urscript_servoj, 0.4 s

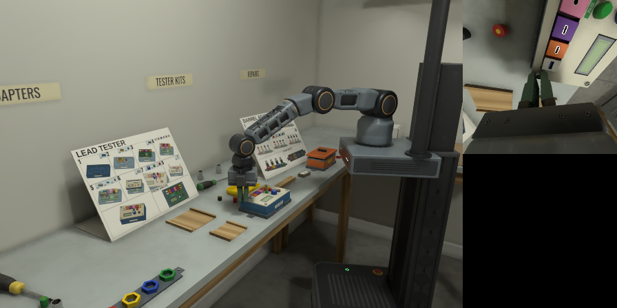R joints -35 77 42 1 62 -53, 564 358 60, -3 -1 -100, -100 3 3, 8. Torso joints 584. Base. Camera 429 1469 540, 15 -95 -28, -99 -16 -1
servoj([-0.6146, 1.3472, 0.7397, 0.0118, 1.0823, -0.9289])
rq_move(234)
set_torso([0.584])
set_base([0.000, 0.000, 0.0000])

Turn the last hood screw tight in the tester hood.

servoj([-0.5997, 1.3780, 0.6784, 0.0136, 1.1121, -0.2254])
rq_move(254)
